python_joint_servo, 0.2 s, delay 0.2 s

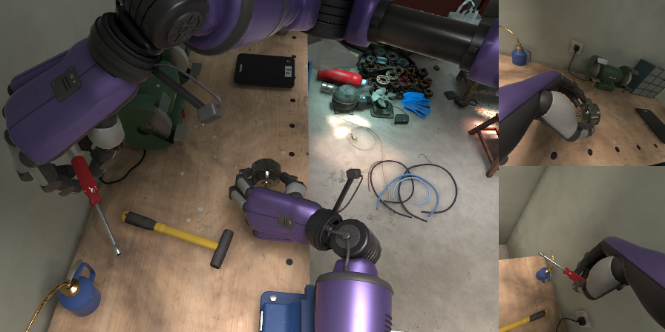R joints 81 34 -59 97 59 -81 14, 881 -199 435, 20 -14 -97, 80 60 8, 15, tips 26 58 217, 41 100 220, 11 100 219, -18 75 98, -39 74 89. L joints 46 -6 -89 92 -10 -63 134, 561 -436 108, 11 -82 -56, -99 -13 0, 71, tips 25 -32 217, 42 -131 219, 11 -127 219, -18 -75 98, -39 -73 89. Torso joints 617. Camera 588 149 981, 2 -58 -81, -100 -8 3
right.servo_j([1.422, 0.588, -1.027, 1.686, 1.025, -1.408, 0.249])
right.gripper.move(0.015)
right.move_thumb(0.026, 0.058, 0.217)
right.move_index(0.041, 0.100, 0.220)
right.move_middle(0.011, 0.100, 0.219)
right.move_ring(-0.018, 0.075, 0.098)
right.move_little(-0.039, 0.074, 0.089)
left.servo_j([0.806, -0.107, -1.550, 1.610, -0.182, -1.098, 2.338])
left.gripper.move(0.071)
left.move_thumb(0.025, -0.032, 0.217)
left.move_index(0.042, -0.131, 0.219)
left.move_middle(0.011, -0.127, 0.219)
left.move_ring(-0.018, -0.075, 0.098)
left.move_little(-0.039, -0.073, 0.089)
torso.move(0.617)

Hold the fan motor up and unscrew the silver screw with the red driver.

right.gripper.move(0.001)
right.move_thumb(0.033, 0.103, 0.199)
right.move_index(0.037, 0.076, 0.210)
right.move_middle(0.009, 0.080, 0.209)
right.move_ring(-0.018, 0.076, 0.098)
right.move_little(-0.038, 0.073, 0.089)
left.servo_j([0.866, -0.030, -1.514, 1.774, -0.182, -1.217, 2.302])
left.gripper.move(0.056)
left.move_thumb(0.031, -0.082, 0.204)
left.move_index(0.039, -0.103, 0.213)
left.move_middle(0.010, -0.105, 0.212)
left.move_ring(-0.018, -0.076, 0.098)
left.move_little(-0.038, -0.072, 0.089)
